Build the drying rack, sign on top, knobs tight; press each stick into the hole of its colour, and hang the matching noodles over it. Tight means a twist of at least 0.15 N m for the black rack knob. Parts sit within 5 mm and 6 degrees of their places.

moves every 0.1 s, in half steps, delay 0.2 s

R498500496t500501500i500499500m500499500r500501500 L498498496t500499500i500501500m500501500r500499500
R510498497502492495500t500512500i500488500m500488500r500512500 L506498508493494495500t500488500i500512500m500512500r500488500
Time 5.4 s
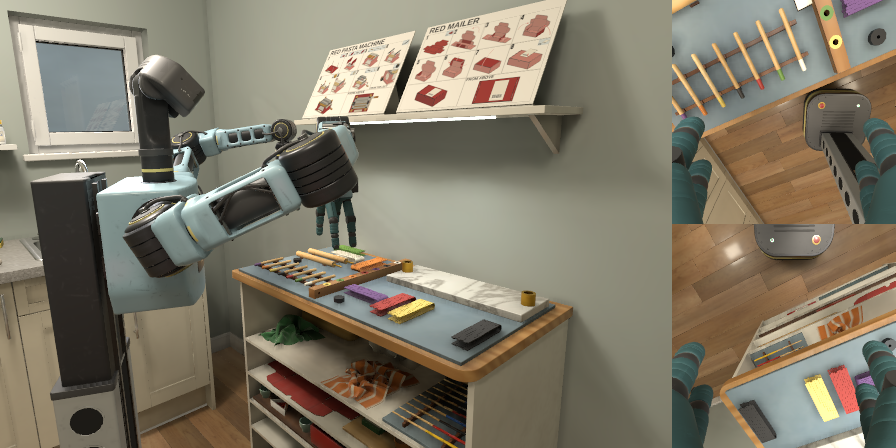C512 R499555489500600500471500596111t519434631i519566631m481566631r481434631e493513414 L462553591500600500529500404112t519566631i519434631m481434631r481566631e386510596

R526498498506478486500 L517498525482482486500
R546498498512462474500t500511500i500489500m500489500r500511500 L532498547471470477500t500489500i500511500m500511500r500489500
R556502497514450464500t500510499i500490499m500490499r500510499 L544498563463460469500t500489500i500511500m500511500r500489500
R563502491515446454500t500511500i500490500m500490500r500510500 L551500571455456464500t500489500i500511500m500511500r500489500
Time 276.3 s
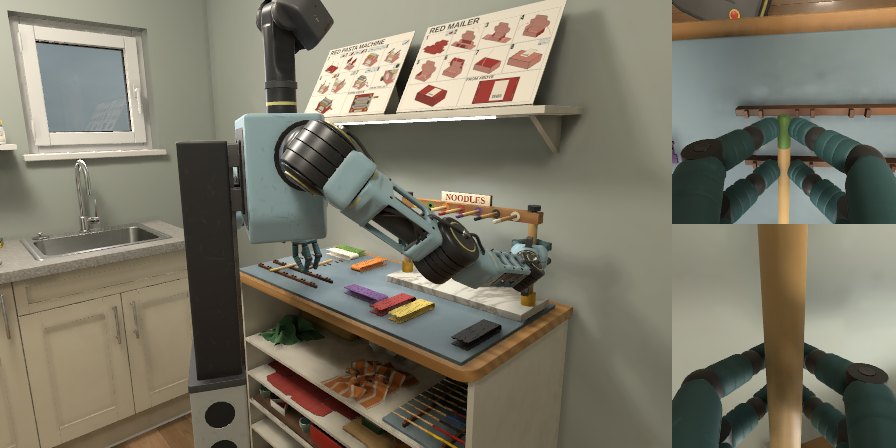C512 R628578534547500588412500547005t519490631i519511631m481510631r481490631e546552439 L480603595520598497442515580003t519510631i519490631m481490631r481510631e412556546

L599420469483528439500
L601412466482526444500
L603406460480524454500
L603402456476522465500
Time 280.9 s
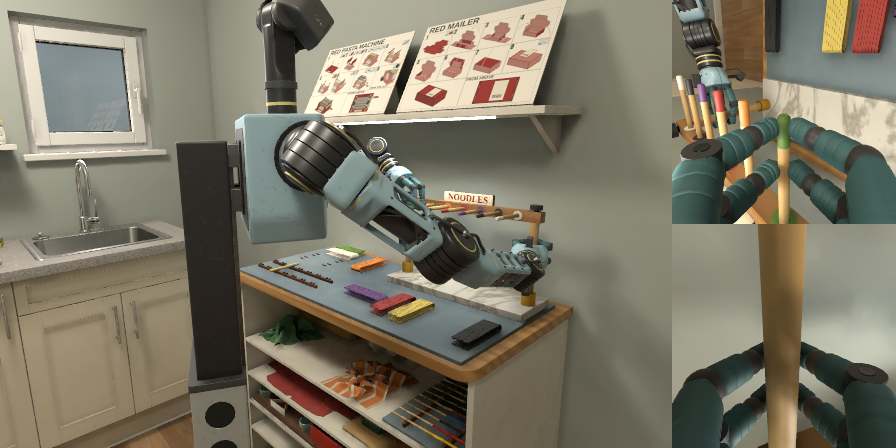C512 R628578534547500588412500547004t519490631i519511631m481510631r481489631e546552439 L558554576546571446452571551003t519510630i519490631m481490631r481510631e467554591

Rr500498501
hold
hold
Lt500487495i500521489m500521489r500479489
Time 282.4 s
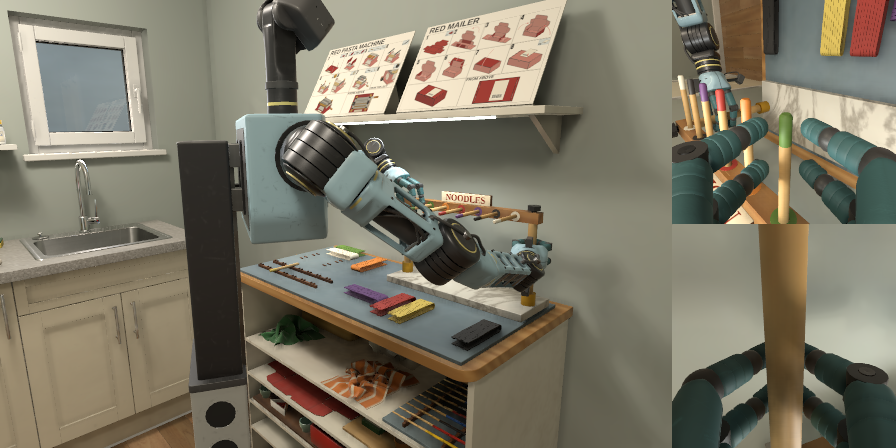C512 R628578534547500588412500547005t519490631i519511631m481510631r481490631e546552438 L556554575547571447452571552023t518520631i519481631m481480631r481520631e466554591

L474484520508502498500
L452488539521502497500
L429500555533504495500
L406520571548506494500
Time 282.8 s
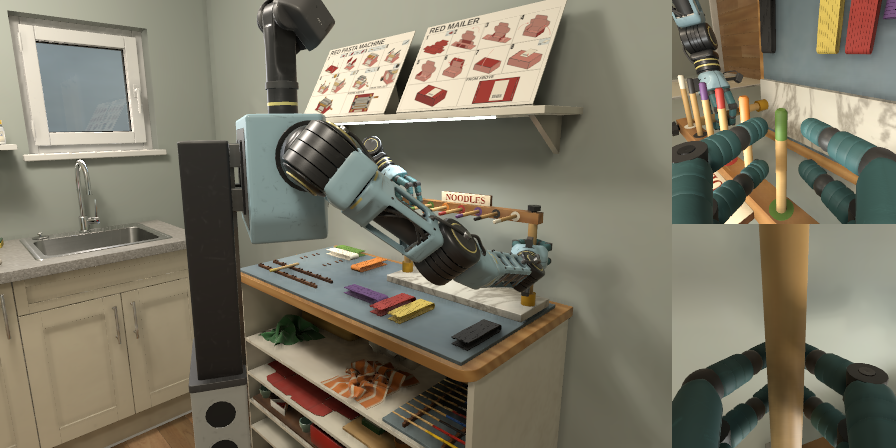C512 R628578534547500588412500547005t519490631i519511631m481510631r481490631e546552438 L553553578547573450453569556023t518520631i519480631m481480631r481519631e463553592

L390536579556508497500
L381550581555506499500
L377556581548502503500e394510452
L373560578541498506500e394508443
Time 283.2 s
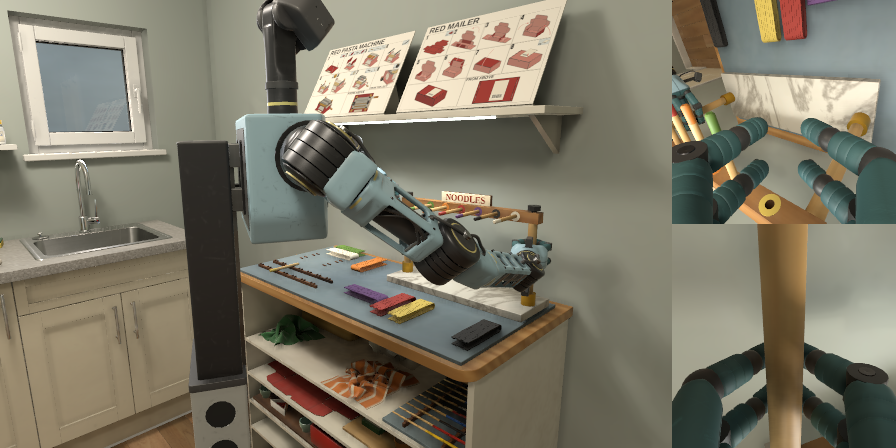C512 R628578534547500588412500547005t519490631i519511631m481510631r481490631e546552438 L535558592549583472458550575023t518520631i519480631m481480631r481519631e447554588

L373562576537494511500
L370564571531492514500
L367566565527492518500
L365570560521490521500
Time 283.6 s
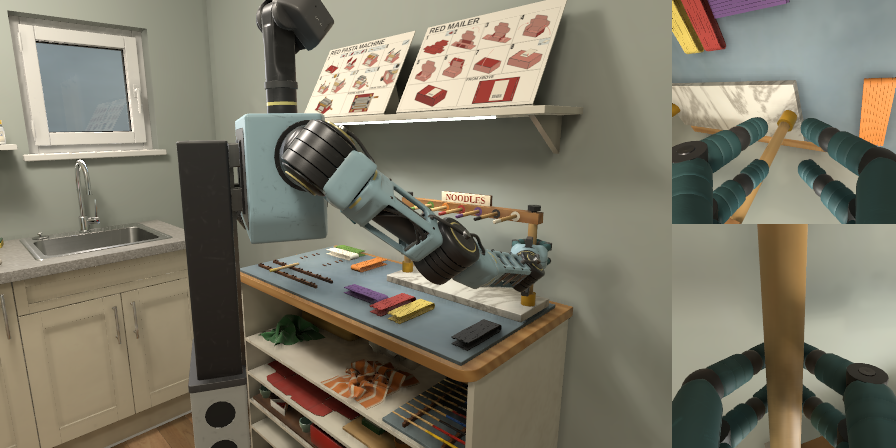C512 R628578534547500588412500547005t519490631i519511631m481510631r481490631e546552439 L514569606546589492454531583023t518520631i519480631m481480631r481519631e430556577

L365572556517490525500
L364574549513490527500
L363574543508490530500
L362576537503488530500e467492456
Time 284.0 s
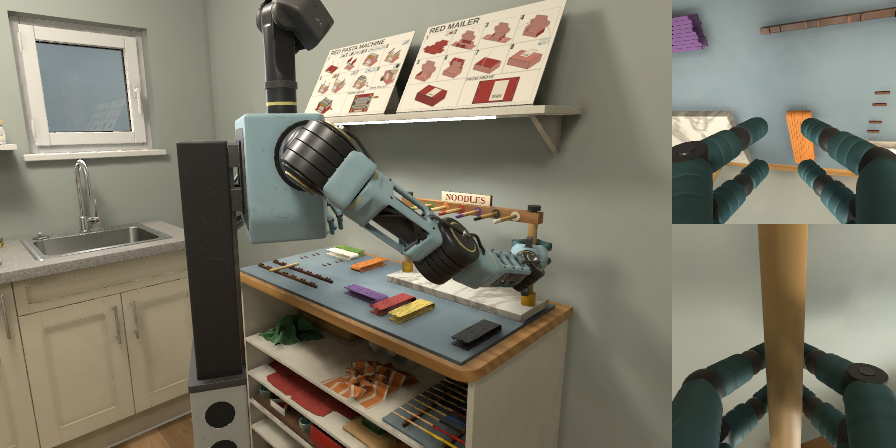C512 R628578534547500588412500547005t519490631i519511631m481510631r481490631e546552439 L490581617534594504447516583023t518520631i519480631m481480631r481519631e419556565

L362578532500488531500e473492464
L360578524496488533500e478488473
L364578518492488533500
L377570512491488531500
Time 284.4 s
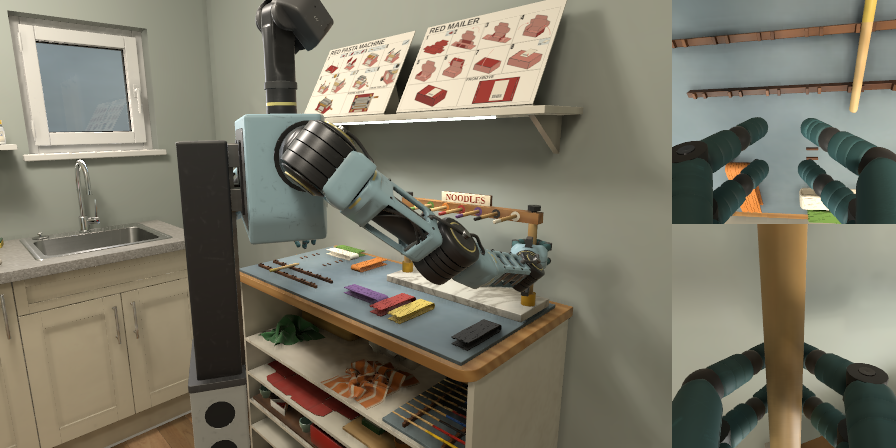C512 R628578534547500588412500547005t519490631i519511631m481510631r481490631e546552439 L466595623517598506440506580023t518520631i519480631m481480631r481519631e414554558

L397558508490490525500
L435536503493492517500
L466518499
L489504496
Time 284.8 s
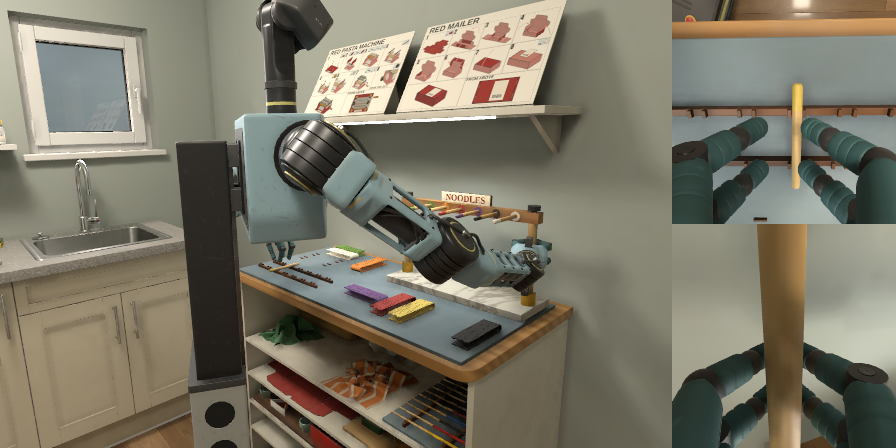C512 R628578534547500588412500547005t519490631i519511631m481510631r481490631e546552439 L448606625502600500435501576023t518520631i519480631m481480631r481519631e411551557

L498500496501500502500
hold
L499500498
L499508498
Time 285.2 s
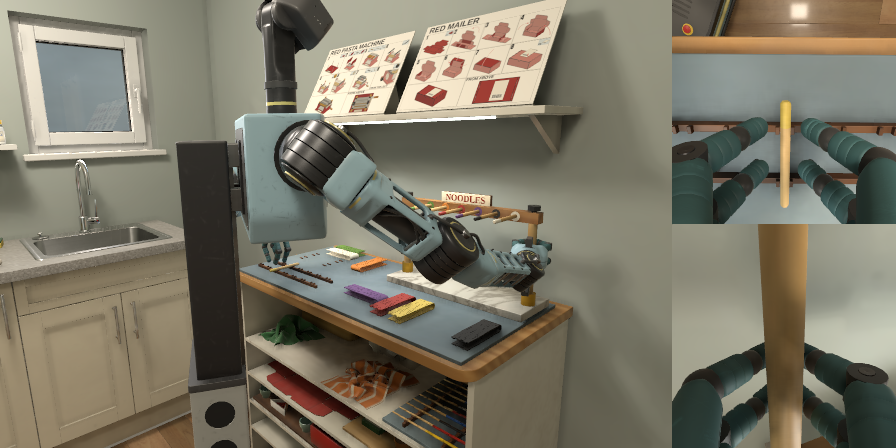C512 R628578534547500588412500547005t519490631i519511631m481510631r481490631e546552439 L447606625500600500434500575023t518520631i519480631m481480631r481519631e411551557

L497516499
L496526497
L496532497
L498532496
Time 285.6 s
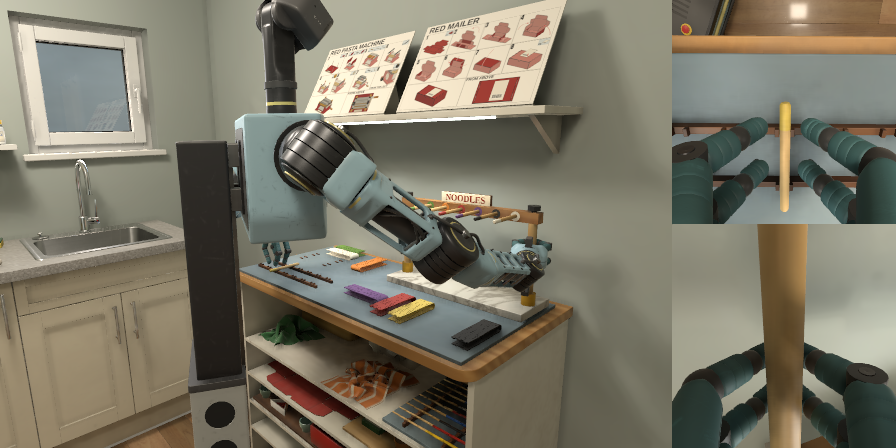C512 R628578534547500588412500547005t519490631i519511631m481510631r481490631e546552439 L446609625500600500434500575023t518520631i519480631m481480631r481519631e411551557

L499528498t500495500i500505500m500505500r500494500
L499518498501500502500
Li500505500m500505500r500494500
Lt500495500i500505500m500505500r500494500
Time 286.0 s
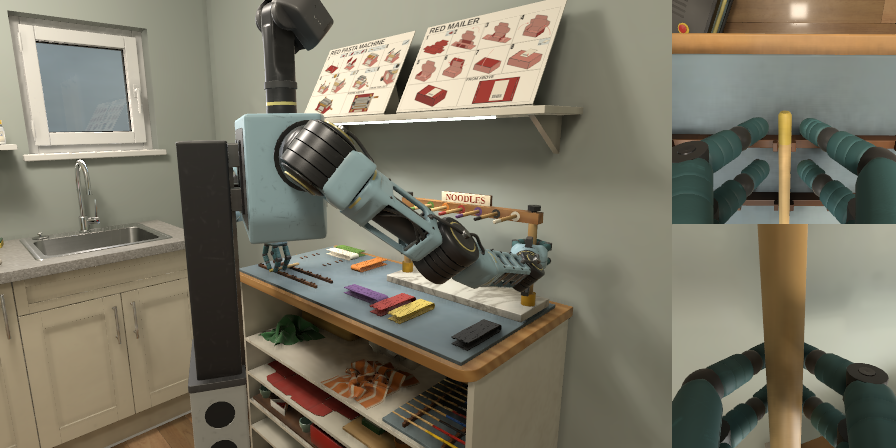C512 R628578534547500588412500547005t519490631i519511631m481510631r481490631e546552439 L446614625500600500434500575017t518516631i519483631m481483631r481516631e412552557

Lt500495500i500505500m500505500r500494500
L498498496i500505500m500505500r500494500
Lt500495500i500505500m500505500r500499499
Lt500497499i500505498m500505498r500493497
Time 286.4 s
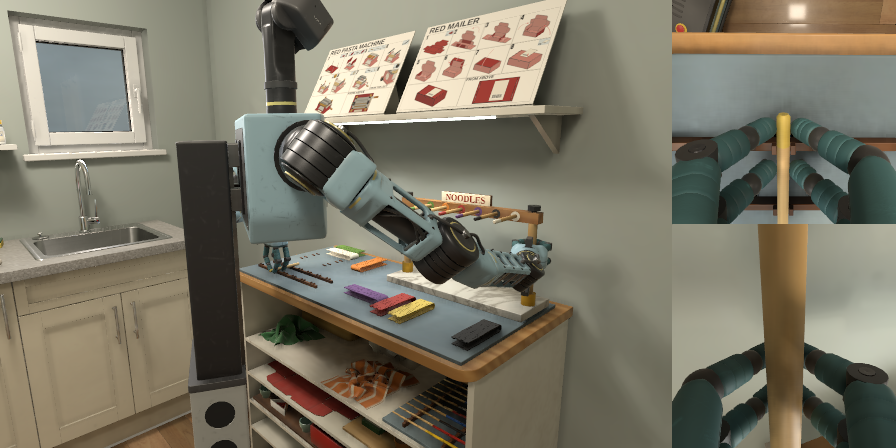C512 R628578534547500588412500547005t519490631i519511631m481510631r481490631e546552439 L446614625499600500434500575008t518512631i519487631m481487631r481511632e412552557

Lt500490495i500516492m500516492r500482491
Lt500484491i500526485m500525485r500472484
L499496498t500482490i500527483m500527483r500470482
L501482497501502497500t500483491i500527484m500526484
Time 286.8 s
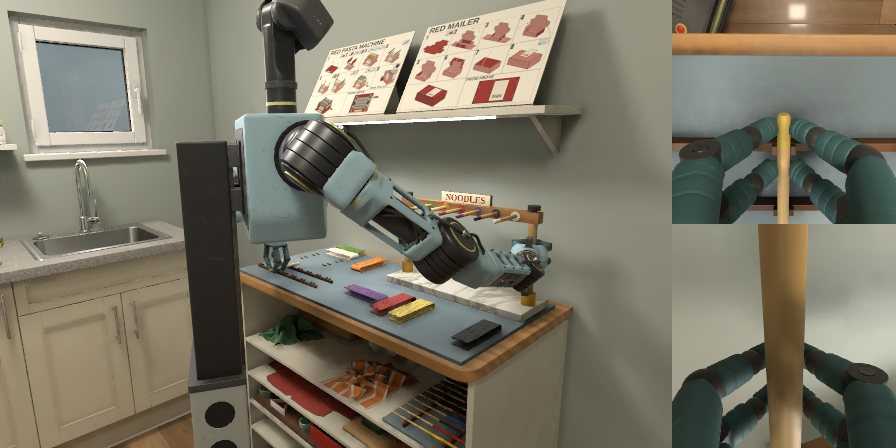C512 R628578534547500588412500547005t519490631i519511631m481510631r481490631e546552439 L446615625499600500434500575004t518510630i519489631m481489631r481510631e412552557

L507462496500504496500
L525444492501512488500r500472483
L548430485504522480500
L580424476504534467500
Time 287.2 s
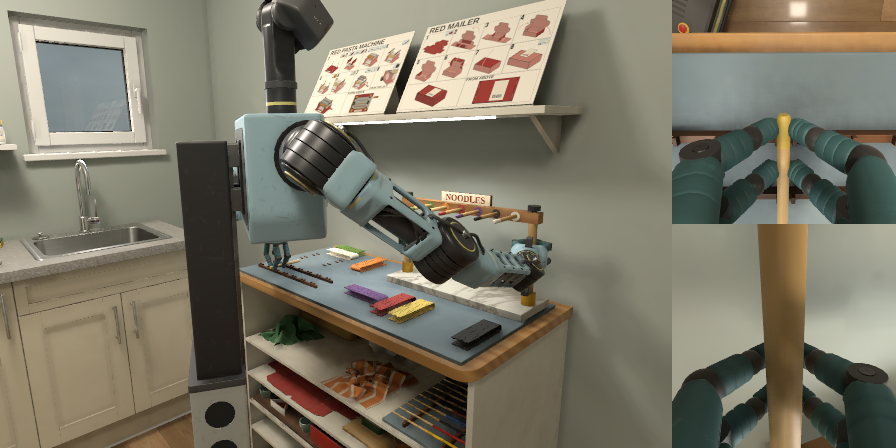C512 R628578534547500588412500547005t519490631i519511631m481510631r481490631e546552439 L448609625502600500436501577004t518509630i519490631m481490631r481509631e411551557

L605422464502540459500
L621422456499542453500
L626422449497538453500
L626422440492530453500
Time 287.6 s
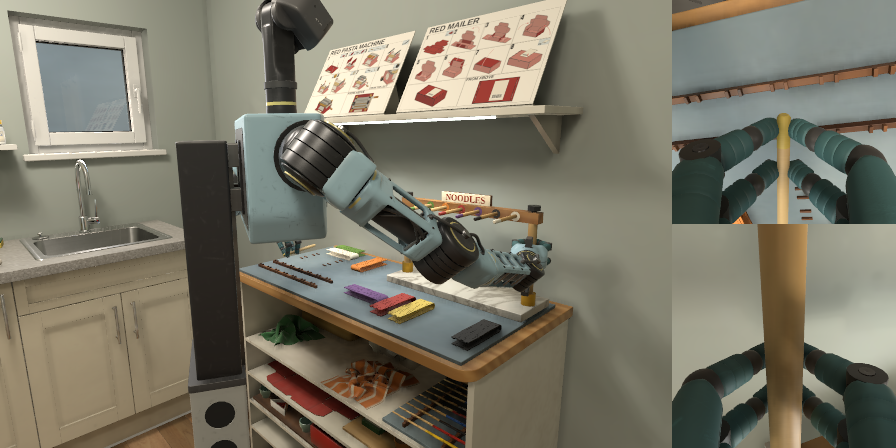C512 R628578534548500588412500548005t519490631i519511631m481510631r481490631e546552439 L465596620523597499456511589004t518509630i519490631m481490631r481509631e412552556

L627422433487524455500e537534513
L625422427481516461500
L623424424474512466500
L621426420467506474500
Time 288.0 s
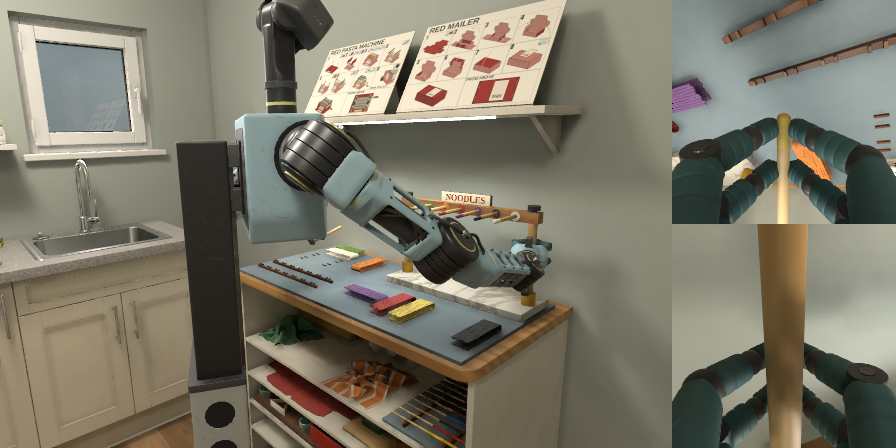C512 R628578534548500588412500548005t519490631i519511631m481510631r481490631e546552439 L488583609546588489475526593004t518509630i519490631m481490631r481509631e417557558

L621428416461500479500
L619430412454496489500
L620432409451492500500
L619434410448486512500
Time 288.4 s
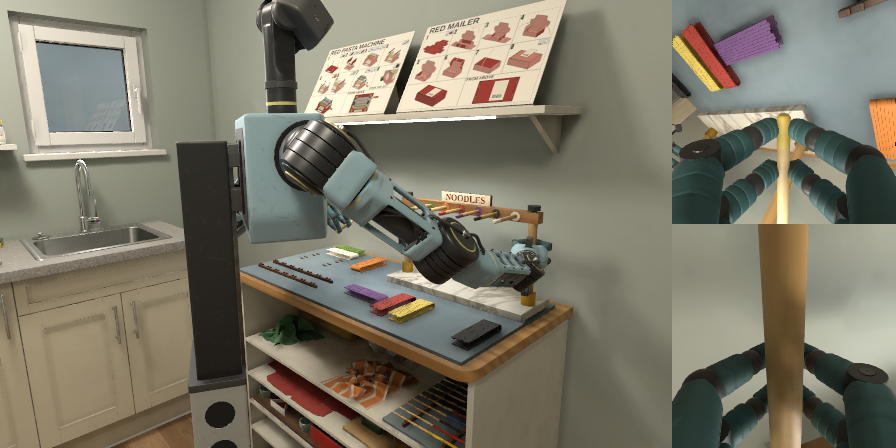C512 R628578534548500588412500548005t519490631i519511631m481510631r481490631e546552439 L510570595557577471480547586004t518509630i519490631m481490631r481509631e426561566

L614438415449482523500
L603448429453480527500
L591460449462480528500
L571472476474484520500
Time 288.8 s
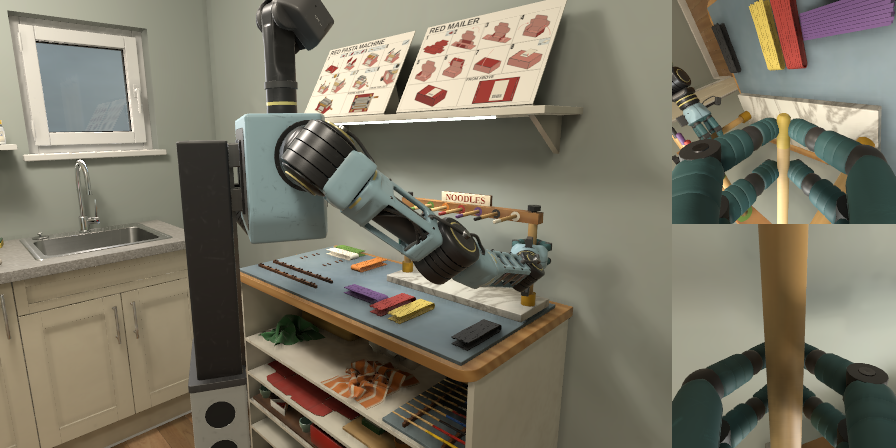C512 R628578534548500588412500548005t519490631i519511631m481510631r481490631e546552439 L530560580552572453467567566004t518509630i519490631m481490631r481509631e440558581

L550484498486490512500
L527492505
L511496504
hold
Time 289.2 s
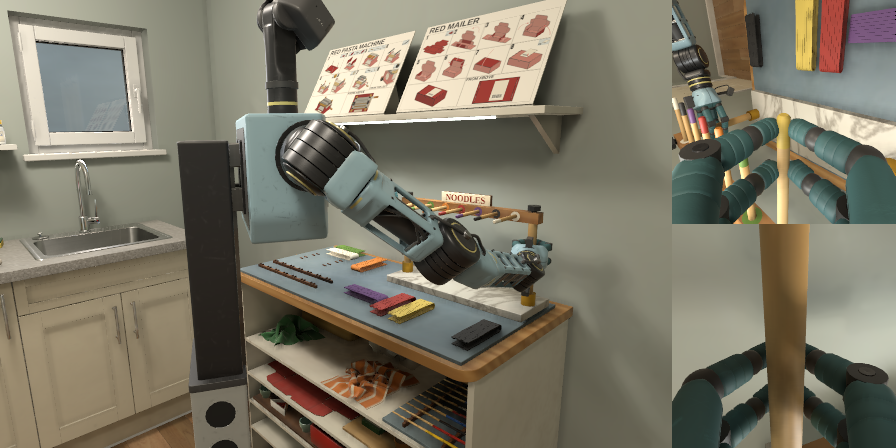C512 R628578534548500588412500548005t519490631i519511631m481510631r481490631e546552438 L540556578548571448456570555004t518509630i519490631m481490631r481509631e448554589

hold
hold
L503496501498498501500
L506494504496498504500
L511492508496500504500
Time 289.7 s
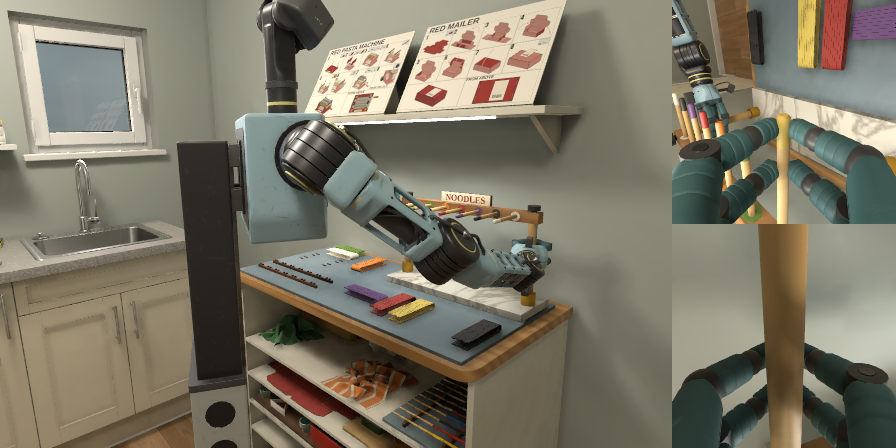C512 R628578534547500588412500547005t519490631i519511631m481510631r481490631e546552438 L541556579549571449456571555004t518509630i519490631m481490631r481509631e449553589

L512494512496500504500
L515496513
L516498514
L518496514
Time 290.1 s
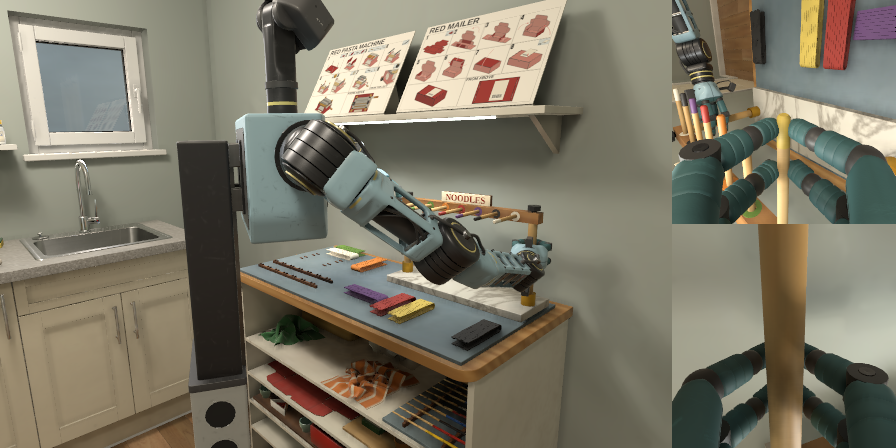C512 R628578534548500588412500548005t519490631i519511631m481510631r481490631e546552438 L543555581547570447453571553004t518509630i519490631m481490631r481509631e452551592

L518496514499500503500
L519494515497500504500
L519492515496500504500
L519494515496500504500
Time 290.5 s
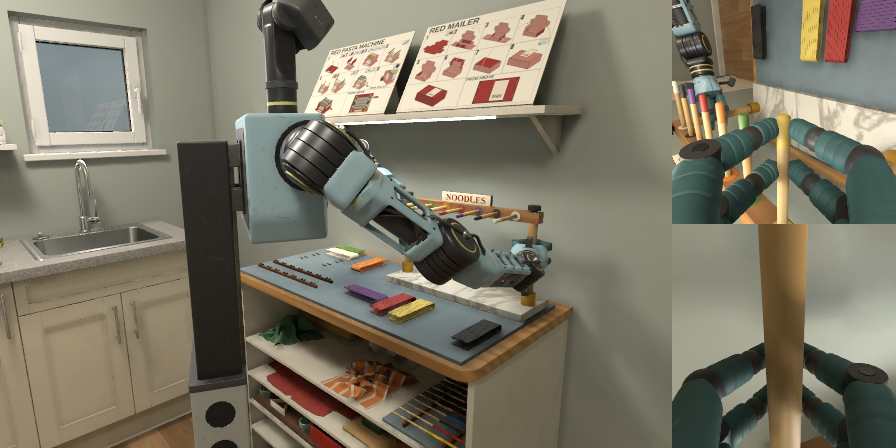C512 R628578534548500588412500548005t519490631i519511631m481510631r481490631e546552438 L546555583546571446453571552004t518509630i519490631m481490631r481509631e455549594

L516496514497498504500
L516498514
Rr500503499 L515498513
L515500513
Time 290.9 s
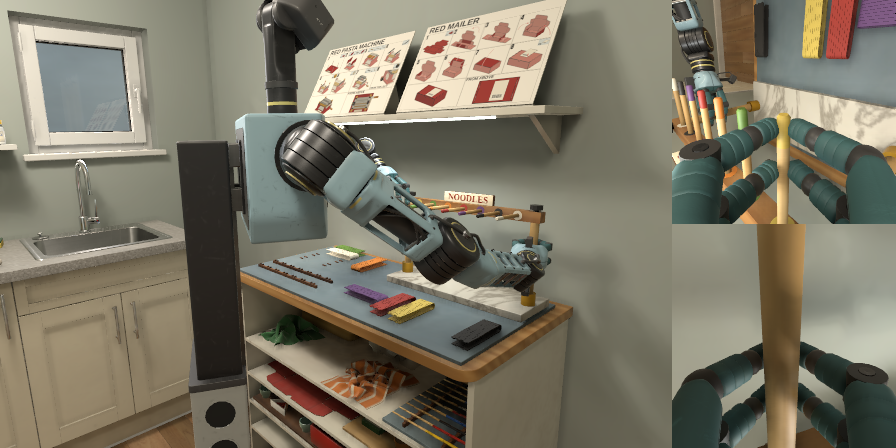C512 R628578534547500588412500547005t519489631i519511631m481510631r481488632e546552439 L549554586544570444451571551004t518509630i519490631m481490631r481509631e459547596

hold
Rt500503499r500505498 L505502506
Rr500507498 L497502499503500496500
L486504489504500496500
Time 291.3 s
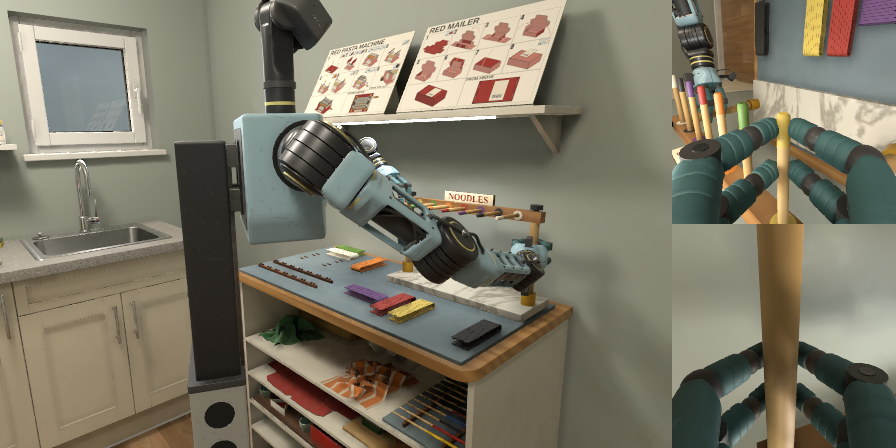C512 R627577533547500588412500547007t519487632i519511631m481511631r481486632e546551439 L550554587544570444450571550004t519509630i519490631m481490630r481509631e460546596

Rt499503499r500506498 L481504485506500495500
Rr500505498 L483502484
Rt499500500
Rt500499500r500499500
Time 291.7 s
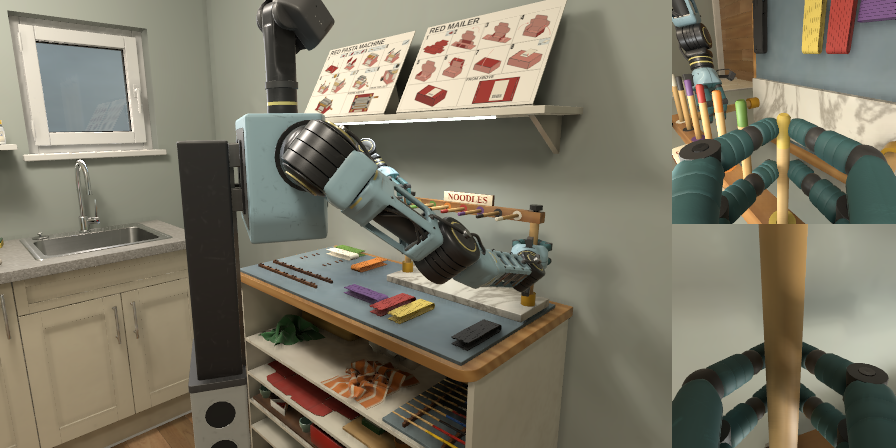C512 R628578534547500588412500547004t518491631i519511631m481511631r481491631e546552439 L549555586546571446452571552004t518509630i519490631m481489630r481509631e457548595

Rr500497501
hold
Rt501493501i500506500m500506500r500492501 Lt500487494i500520489m500521489r500478488
Rt501484501i500515500m500516500r500483501 Lt500496498i500507497m500507497r500492497
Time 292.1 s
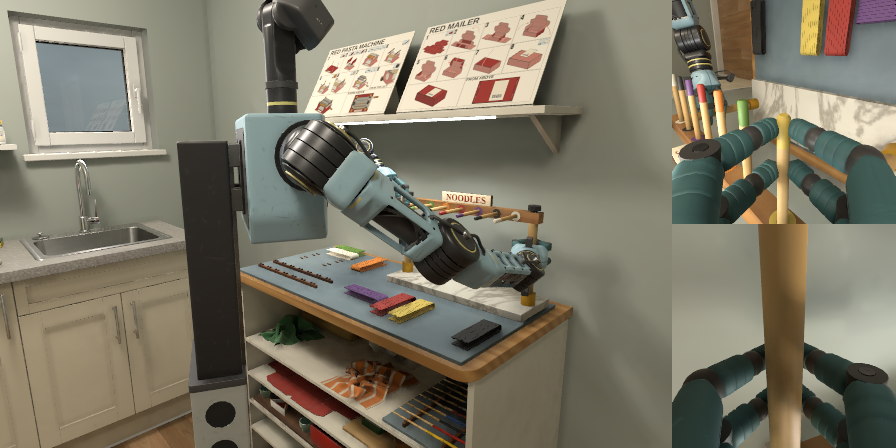C512 R628578534547500588412500547004t518490631i519511631m481510631r481491630e546552438 L548555585546571446452571552004t518509630i519490631m481490630r481509631e456548595

Rt500485500m500515500 Lt500501500i500499500m500499500r500501500
Ri500511500r500489500 Lt500503500i500497500m500497500r500503500
Lt500505500i500495500m500495500r500505500
Rt500499500 Lt500508500i500492500m500492500r500510499
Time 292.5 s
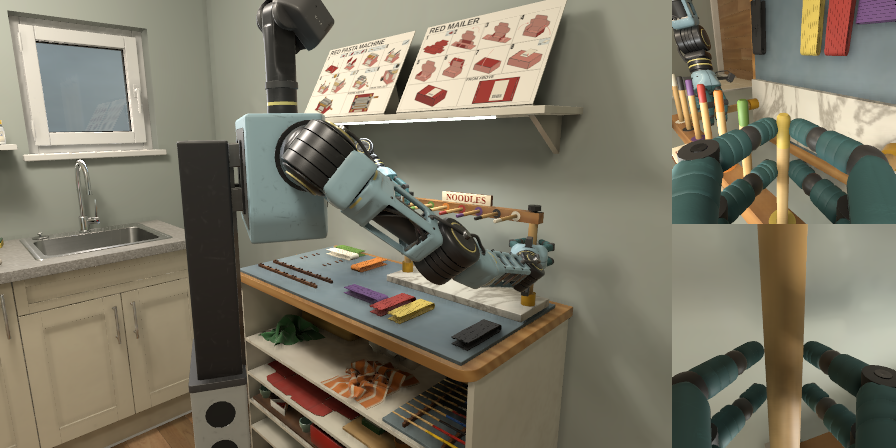C512 R628578534547500588412500547032t518475631i519524631m481524631r481476632e546552438 L548555585546571446452571552008t518512630i519488631m481487631r481511631e456548595

Lm500494500
Lt500504501i500496500r500505500
R496498496 L495496498
R490498485 L490488507502500499500
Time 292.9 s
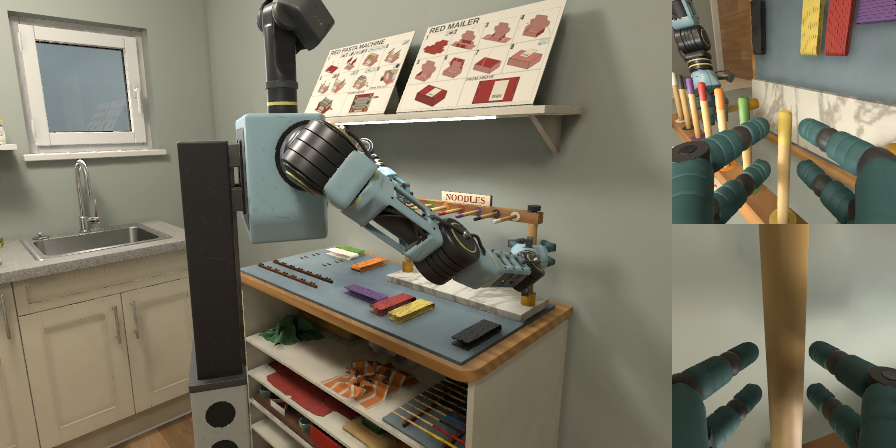C512 R628578534547500588412500547036t518474631i519526631m481526631r481474631e546552438 L548555585546571446452571552022t518519631i519481631m481481631r481520631e456548595

R483498470 L481482516506498499500t500507500i500494500m500494500r500506500
R476498452 L474480528519496502500t500513500i500487500m500487500r500513500
R470496439 L468486538533492504500r500512500
R469492419 L463496547551486504500t500508500
